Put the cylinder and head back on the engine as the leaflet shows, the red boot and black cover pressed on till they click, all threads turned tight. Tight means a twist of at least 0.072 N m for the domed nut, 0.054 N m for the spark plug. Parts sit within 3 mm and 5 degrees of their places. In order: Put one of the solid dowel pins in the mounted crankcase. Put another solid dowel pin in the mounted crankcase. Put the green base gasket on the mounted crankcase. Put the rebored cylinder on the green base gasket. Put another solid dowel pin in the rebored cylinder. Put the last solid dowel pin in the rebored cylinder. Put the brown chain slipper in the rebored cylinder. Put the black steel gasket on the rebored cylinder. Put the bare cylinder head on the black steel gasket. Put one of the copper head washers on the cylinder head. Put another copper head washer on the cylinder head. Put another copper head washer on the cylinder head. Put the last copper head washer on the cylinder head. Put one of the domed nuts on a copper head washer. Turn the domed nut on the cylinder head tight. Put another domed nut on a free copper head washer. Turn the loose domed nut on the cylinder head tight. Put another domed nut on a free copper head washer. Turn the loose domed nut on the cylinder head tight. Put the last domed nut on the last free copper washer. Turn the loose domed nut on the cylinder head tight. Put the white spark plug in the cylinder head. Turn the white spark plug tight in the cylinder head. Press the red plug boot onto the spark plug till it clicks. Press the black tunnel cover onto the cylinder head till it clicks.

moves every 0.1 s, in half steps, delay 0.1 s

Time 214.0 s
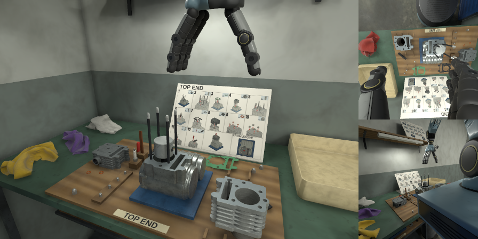C519 R518508367499600500412500548152t500408676i530590678m500590678r470590678e437391301

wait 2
R500498500e496506498
Re493514496
Re491522495
Re489526494
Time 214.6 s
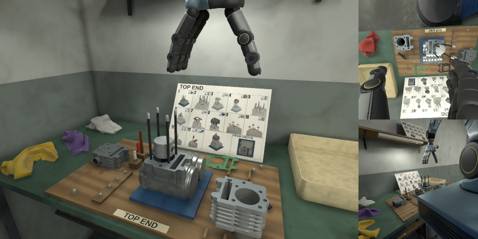C519 R518508367500600500412500548152t500408676i530590678m500590678r470590678e436394300

R500498500e489530494
Re487534495
Re487538495
Re488540493
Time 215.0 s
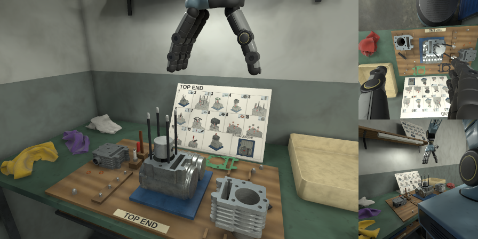C519 R518508367499600500412500548152t500408676i530590678m500590678r470590678e433401299

Re489540494
R498500499e489538494
Re491534495
Re493530496
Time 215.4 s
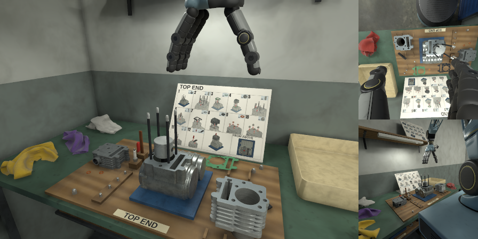C519 R518508367500600500412500548152t500408676i530590678m500590678r470590678e431408298

Re495526497
Re496520498
R500502500
R500502500
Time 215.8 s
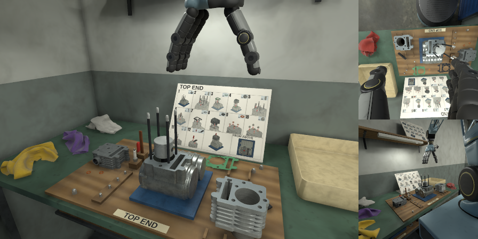C519 R518508367500600500412500548152t500408676i530590678m500590678r470590678e430412297

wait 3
Ri500503499r500503499
Ri500513494r500513494
Ri500520490r500520490
Ri500528483r500528483
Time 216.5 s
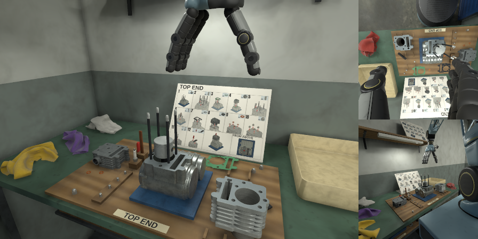C519 R518508367499600500412500548152t500408676i530598675m500590678r470598675e430412297

Ri500522485r500522485
Ri500512491r500512491
Ri500506495r500506495
Ri500503497r500503497
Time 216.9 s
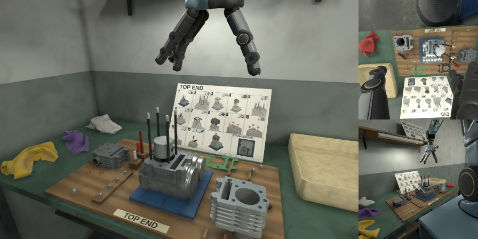C519 R518508367499600500412500548152t500407676i530622659m500590678r470622659e430412297

hold
R500492500t500504500m500497500
R498482499t500507500m500493500
R489484503503498499500t500510500m500490500
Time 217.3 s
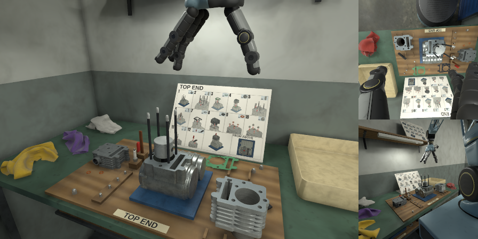C519 R518506367499600500412500548152t500411676i530621660m500586679r470621660e430412297

R476498510505494498500t500510500m500490500
R462514516509490496500t500510499m500490499
R453524520511488497500t500508499m500490499
R445526522514488496500t500507500m500489500
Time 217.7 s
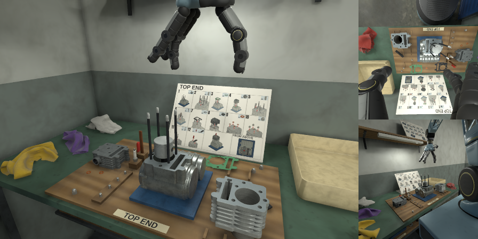C519 R511508370501600505410499543126t500423676i530621660m500573678r470621660e424411295

R441530525514486496500t500506500m500489500
R438532526515486494500t500507500m500489500
R437532527515486497500t500507500m500489500
R438532526517486498500t500508500m500489500
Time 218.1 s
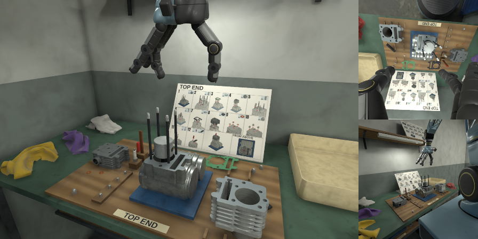C519 R499515376504599515406498534106t500430676i530621660m500560678r470621660e416409292

R438532526517484498500t500508500m500489500
R436534525515484497500t500509499m500488497
R438532526515486497500t500509500m500488492
R438534526516486500500t500509500m500488488
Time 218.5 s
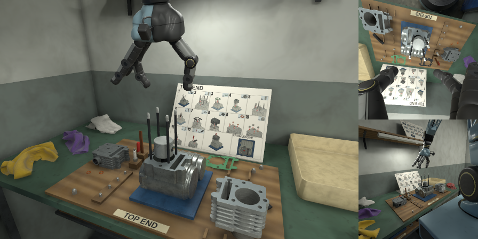C519 R486522381503596526403497524082t500439676i530621660m500544675r470621660e408408289

R438532526516486500500t500509500m500490485
R438532526516484500500t500509500m500491490
R438532526516484500500t500510496m500491494
R441536525518486501500t500511491m500490498
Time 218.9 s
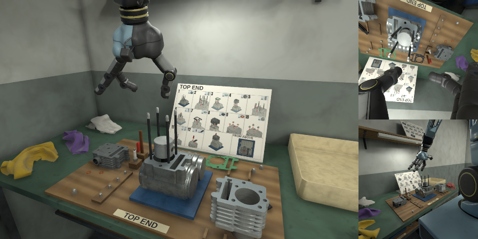C519 R473528386501593537401496513059t500450675i530621660m500532661r470621660e404408287

R441538525517486502500t500511486m500490499
R444542524515486501500t500510485m500489500
R446546523513486500500t500510489m500495500
R453554520512488502500t500509495m500495500
